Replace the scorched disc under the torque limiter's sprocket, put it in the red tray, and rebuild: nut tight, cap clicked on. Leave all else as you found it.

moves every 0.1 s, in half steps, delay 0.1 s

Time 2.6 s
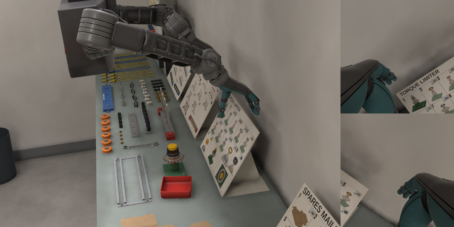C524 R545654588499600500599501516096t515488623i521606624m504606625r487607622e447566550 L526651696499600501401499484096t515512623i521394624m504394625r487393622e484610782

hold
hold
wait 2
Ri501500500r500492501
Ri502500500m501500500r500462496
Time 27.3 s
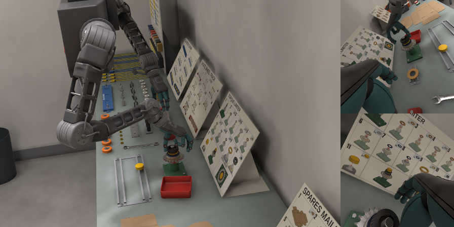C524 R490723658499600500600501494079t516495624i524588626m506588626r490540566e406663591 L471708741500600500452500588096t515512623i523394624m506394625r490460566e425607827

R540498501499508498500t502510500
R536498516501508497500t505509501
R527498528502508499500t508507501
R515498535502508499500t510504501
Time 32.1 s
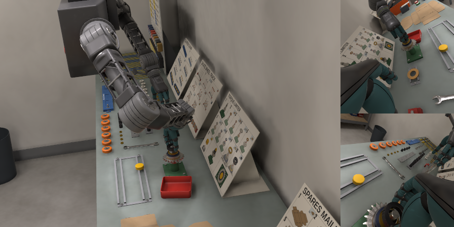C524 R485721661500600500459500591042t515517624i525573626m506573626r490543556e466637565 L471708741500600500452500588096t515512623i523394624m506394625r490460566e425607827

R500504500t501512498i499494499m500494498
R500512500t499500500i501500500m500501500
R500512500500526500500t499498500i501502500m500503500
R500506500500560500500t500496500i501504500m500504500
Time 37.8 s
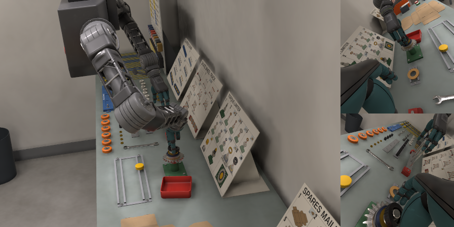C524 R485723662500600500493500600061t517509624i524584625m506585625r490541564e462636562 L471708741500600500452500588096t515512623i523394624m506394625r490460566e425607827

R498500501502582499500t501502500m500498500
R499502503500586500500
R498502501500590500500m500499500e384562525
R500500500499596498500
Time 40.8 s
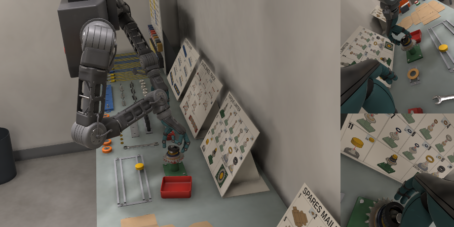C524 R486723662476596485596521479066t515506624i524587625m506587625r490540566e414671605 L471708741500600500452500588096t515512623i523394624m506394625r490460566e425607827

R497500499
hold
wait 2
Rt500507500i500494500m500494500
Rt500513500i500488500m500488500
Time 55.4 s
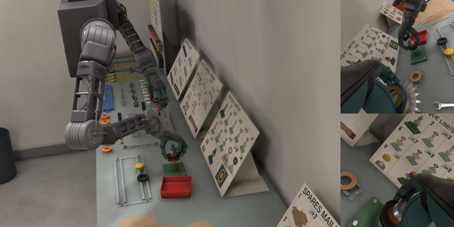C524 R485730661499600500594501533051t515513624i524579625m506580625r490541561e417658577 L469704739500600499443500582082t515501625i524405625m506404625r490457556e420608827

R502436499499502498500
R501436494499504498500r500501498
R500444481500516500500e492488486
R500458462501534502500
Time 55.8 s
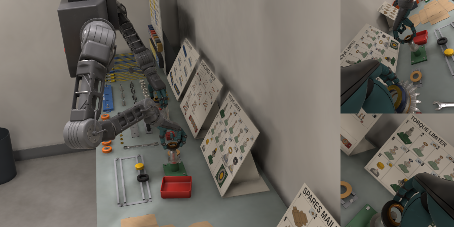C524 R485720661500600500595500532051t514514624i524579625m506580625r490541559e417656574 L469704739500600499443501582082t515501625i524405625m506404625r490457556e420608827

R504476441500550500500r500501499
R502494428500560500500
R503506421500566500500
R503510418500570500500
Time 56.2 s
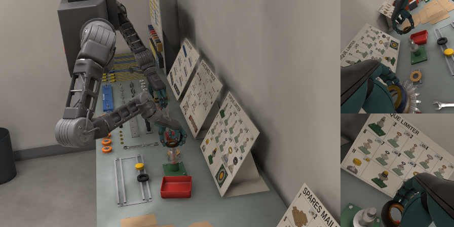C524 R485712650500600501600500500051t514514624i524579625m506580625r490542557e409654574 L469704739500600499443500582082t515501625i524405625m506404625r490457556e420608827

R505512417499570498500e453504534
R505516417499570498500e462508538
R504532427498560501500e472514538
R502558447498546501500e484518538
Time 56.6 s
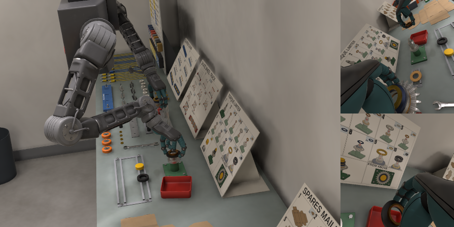C524 R486715633500600501588500452051t514514624i524579625m506580625r490542556e399654581 L469704739500600499443500582082t515501625i524405625m506404625r490457556e420608827

R502576468500528500500
R502584487
R501576497
R501558502
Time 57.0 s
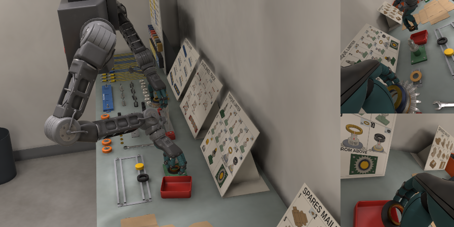C524 R486727625500600501575501434051t514514624i524579625m506580625r490542556e397657587 L469704739500600499443500582082t515501625i524405625m506404625r490457556e420608827

R501534502
R503514501
hold
hold
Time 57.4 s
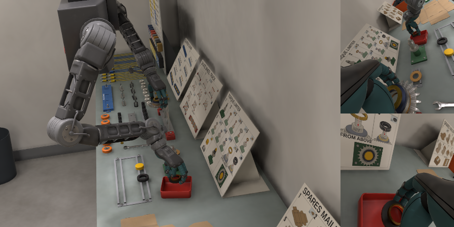C524 R487737625500600501575501434051t514514624i524579625m506580625r490542556e398659590 L469704739500600499443500582082t515501625i524405625m506404625r490457556e420608827

hold
R500518500
R500536500e509508504 Lt502452493i496528499m502525497
R500548500e513510506
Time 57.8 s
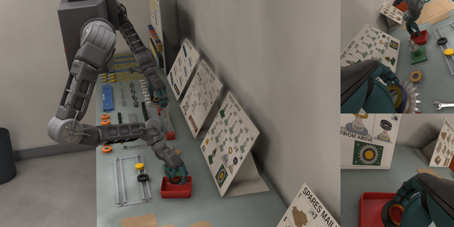C524 R487740625500600501575501434051t514514624i524579625m506580625r490542556e399659590 L469704739500600499443500582082t515501625i524405625m506404625r490457556e420608827

R500546500e512510509
R501536502t502517498r500501499
R501524502
R500512500
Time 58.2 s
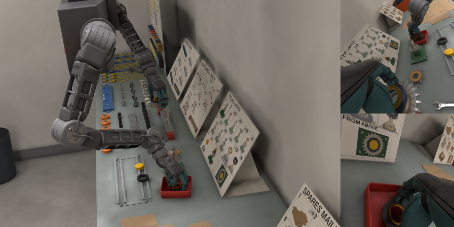C524 R487748625500600501575501434051t514514624i524579625m506580625r490543556e401661592 L469704739500600499443500582082t515501625i523405625m507404625r490457556e420608827

hold
hold
Rt501513499i499493500m500495500
Rt500504500i500498500m500498500
Rt500499500i500501500m500501500
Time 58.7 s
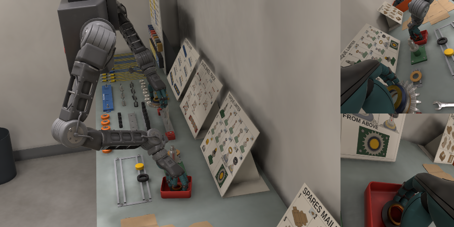C524 R487749625500600501575501434051t514513624i524579625m506580625r490543556e401662592 L469704739500600499443500582082t515501625i523405625m507404625r490457556e420608827

Rt500497500i500503500m500504500
Rt500495500i500505500m500505500
Rt500493500i500508500m500508500r500498504
Rt501493500i500508500m501508500r500497506
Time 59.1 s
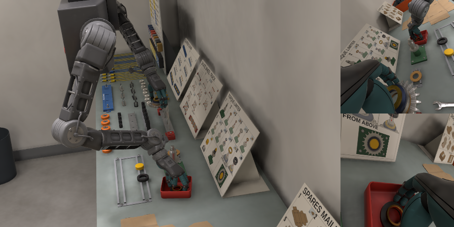C524 R487749625500600501575501434058t514510624i524583625m506583625r490543556e401662592 L469704739500600499443500582082t515501625i523405625m507404625r490457556e420608827

Rt501494500m501507501r500497507
R500500500r500499506 Lt503451494m500524498
R500482500i500498500m500504501r500500504
R500464500t500504500m500499500r500500503
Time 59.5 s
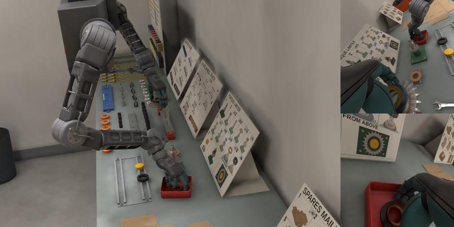C524 R487749625500600501575500434072t515503624i524590625m506590625r490540564e401662592 L469704739500600499443500582082t515502625i523405625m506404625r490457556e420608827

R500452500t500512500i499495500m500493499r500500499
R499456498t501517500i499493501m500490499r500500497
R500472500t500498500i500501500m500499500r500500501
Ri500503500m500503501
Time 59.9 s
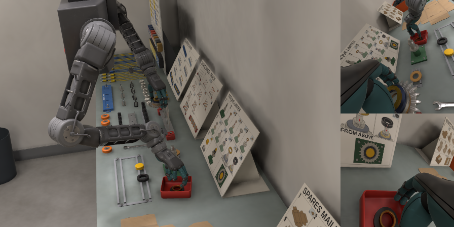C524 R487740625500600501575501434053t516516625i523584626m506583625r490540563e399660590 L469704739500600499443500582082t515502625i523405625m506404626r490457556e420608827

hold
Rt500497500i500501500m500502500
hold
Rt500498500i499503500m499495498
Rt500492500i497508500m499478490
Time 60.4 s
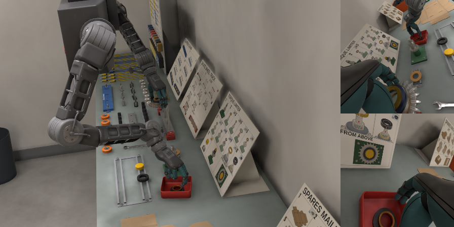C524 R487739625500600501575501434066t515506625i523588626m506587625r490540566e399660590 L469704739500600499443500582082t515502625i523405625m506404626r490457556e420608827

Rt500488500i494511500m499464472
Rt500485499i494514498m500465460
Rt500489498i495510498m501480462
Rm501493478
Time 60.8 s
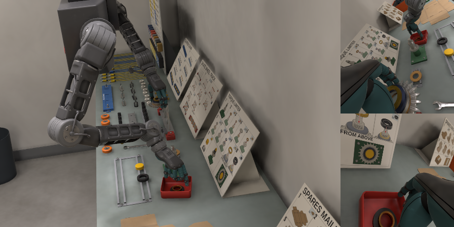C524 R487739625500600501575501434067t515494625i518600625m505551597r490540566e399660590 L469704739500600499443500582082t515502625i523405625m506404626r490457556e420608827

hold
Rm500500497
Rt500510502i500494502
R500504500t500516501i500488502
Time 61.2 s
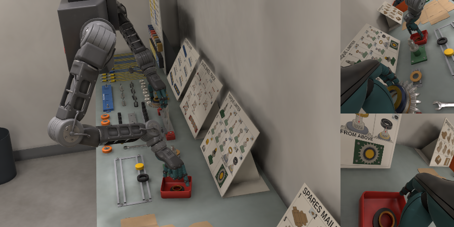C524 R487739625500600501575501434071t515488623i515606624m506544575r490540566e399660590 L469704739500600499443500582082t515502625i523405625m506404626r490457556e420608827

R500508500t500516497i500488501
R500512500t500511493i500489497 Li498527499
R500512500t501511486i500490490
R502512499t501509486i501487483
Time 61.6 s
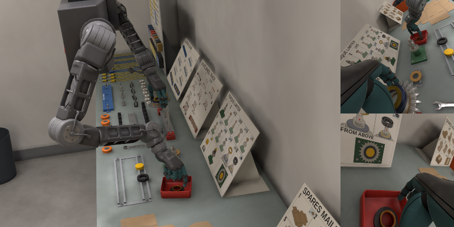C524 R486741625500600501575501434044t515508619i515589624m506544574r490540566e399660590 L469704739500600499443500582082t515502625i523405625m506404626r490457556e420608827

R502512499t501510490i501489486
R502512499t500505495i500495492e507502496
R500512500i500497498
R499512498
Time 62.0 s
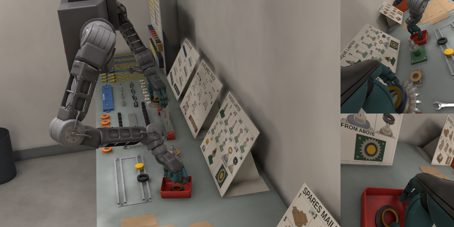C524 R487744625500600501575501434026t516519607i516576608m506544574r490540566e400660591 L469704739500600499443500582082t515502625i523405625m506404626r490457556e420608827

R500512500t500503499i500496499m500500499r500500499
R500512500t500501500i500499500m500499500r500501500
R502512499t500503499i500497499m500500499r500500499
R499512498t500499500i500501500m500500501r500500501
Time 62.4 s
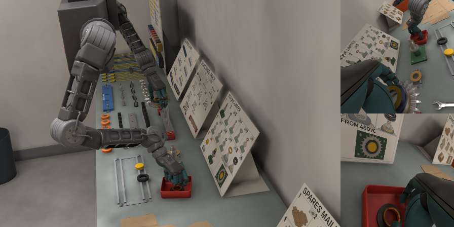C524 R487746624500600501575501434023t516520606i516573607m506543574r490540566e400661591 L469704739500600499443500582082t515502625i523405625m506404626r490457556e420608827

R500512500t500499500
R500514500
R500518500
R500518500
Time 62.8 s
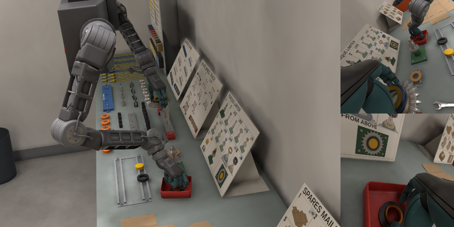C524 R486749624500600501575501434024t516520606i516574607m506544575r490540567e401661592 L469704739500600499443500582082t515502625i523405625m506404626r490457556e420608827

R501516502
R501514502
R500512500
R500508500
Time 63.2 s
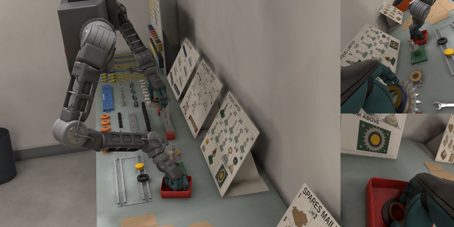C524 R487752624500600501575501434024t516520606i517574607m506544575r490540567e402662593 L469704739500600499443500582082t515502625i523405625m506404626r490457556e420608827

Ri500500501
hold
Rt501500501
R497504499t501504501i500496502
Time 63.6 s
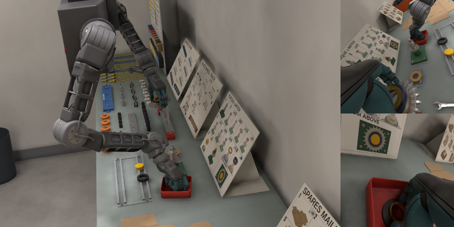C524 R487752624500600501575500434024t516520606i517573607m506544575r490540567e402663593 L469704739500600499443500582082t515502625i523405625m506404626r490457556e420608827

Ri500496501
R497506499498500501500t501504500i501496501
Rt500500499i500499500r500500499
Rt500502499i500498499m500500497r500500497
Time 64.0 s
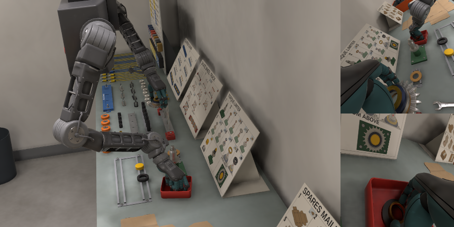C524 R487752624500600500575500434021t517522606i517571607m506544575r490540567e402663593 L469704739500600499443500582082t515502625i523405625m506404626r490457556e420608827

hold
Rt500503500m500500497r500500497
Ri500497500m500500497r500500497
hold
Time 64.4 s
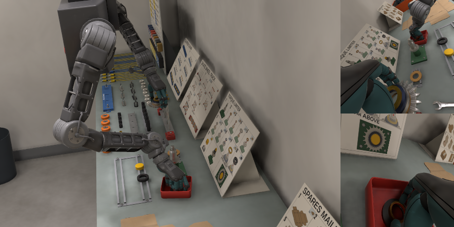C524 R487752624500600500575500434020t516523606i517571606m506544571r490540563e402663593 L469704739500600499443500582082t515502625i523405625m506404626r490457556e420608827

Rm501500497r500501497
hold
R497504499m500500497
R497498499
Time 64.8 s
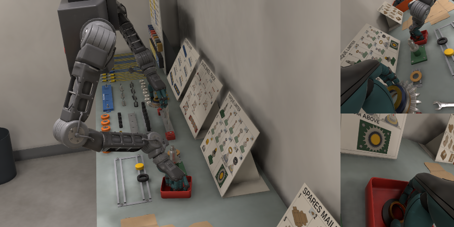C524 R487752624500600500575500434020t516523606i517571607m507544568r490541560e402663593 L469704739500600499443500582082t515502625i523405625m506404626r490457556e420608827

R497490499
R498478501
R500466500
R500454500e493488481
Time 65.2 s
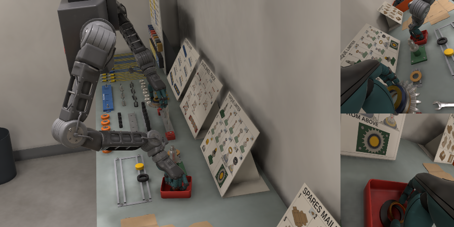C524 R486749624500600500575500434020t517522606i517571607m506544566r490541560e401662593 L469704739500600499443500582082t515502625i523405625m506404626r490457556e420608827

R500444500
R500438504
R501434509
R499426517
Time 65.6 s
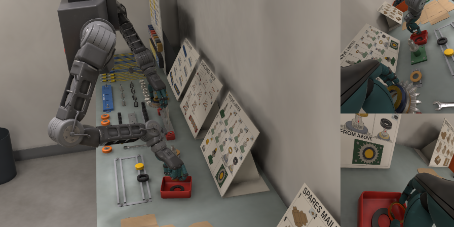C524 R487738625500600500575500434020t517522606i517571607m506544566r490541560e399660589 L469704739500600499443500582082t515502625i523405625m506404626r490457556e420609827

R499416522500498500500e493490493
R498418539500492500500e501496494
R499428555500484500500
R497452579500472500500
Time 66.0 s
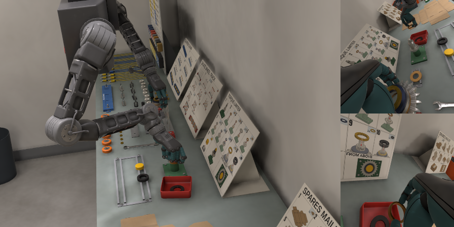C524 R486721631500600500578500437020t517522606i517571607m506544566r490541560e397658588 L469704739500600499443501582082t515502625i523405625m506404626r490457556e420608827

R496476596500462500500
R497492605500456500500
R498498607500454500500e537524517
R498500607500454500500e540526520
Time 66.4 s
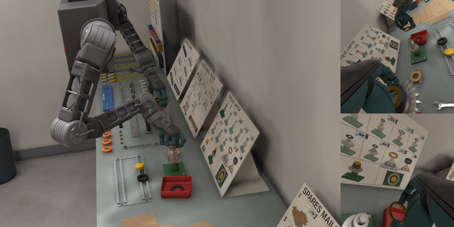C524 R486716650500600500592500460020t517522606i517571607m506544566r490541560e401661591 L469704739500600499443500582082t515502625i523405625m506404626r490457556e420608827

R496500608501454502500e541526524
R496500608501454502500e540526530
R497500605503454501500e541524531
R497506605502456499500e541524536
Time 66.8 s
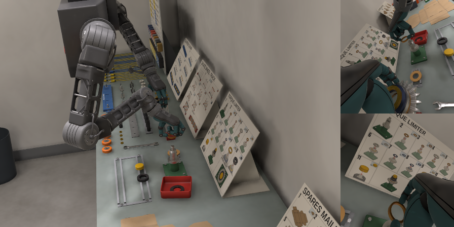C524 R485716673500600499600500492020t517522606i517571607m506544566r490541560e410667597 L469704739500600500443500582082t515502625i523405625m506404626r490457556e420608827

R497516601500458500500
R497538586501468502500
R498562562501480502500
R499576540r500501499
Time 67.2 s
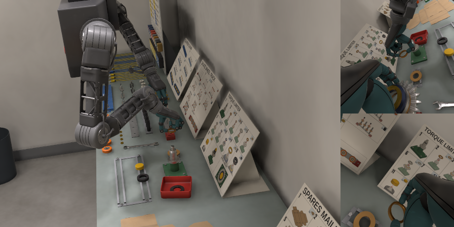C524 R484721692500600500598500519020t517522606i517571607m506544566r490541560e418672605 L469704739500600500443500582082t515502625i523405625m506404626r490457556e420608827

R500578526502498499500
R501572516
R500564507e511504510
R501552502
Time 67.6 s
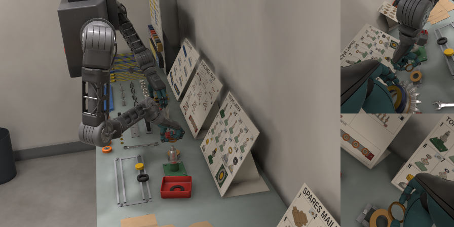C524 R484737697500600500598500521020t517522606i517571607m506544566r490542559e420673611 L469704739500600499443500582082t515502625i523405625m506404626r490457556e420608827

R502540499
R500524500
hold
hold
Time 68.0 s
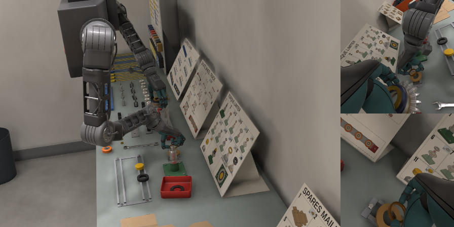C524 R484744697500600500598500521020t517522606i517571607m506544566r490542559e421674612 L469704739500600499443500582082t515502625i523405625m506404626r490457556e420608827

hold
R498512501
R498522501
R498522501
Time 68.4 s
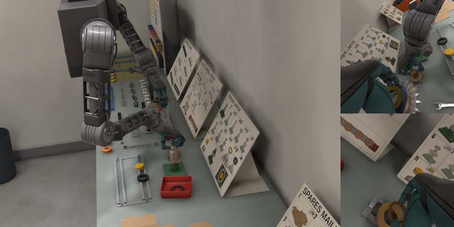C524 R484746697500600500598500521020t517522606i517571607m506544566r490542559e421674612 L469704739500600499443500582082t515502625i523405625m506404626r490457556e420608827

R500514500
R500510500
R500510500
R500512500
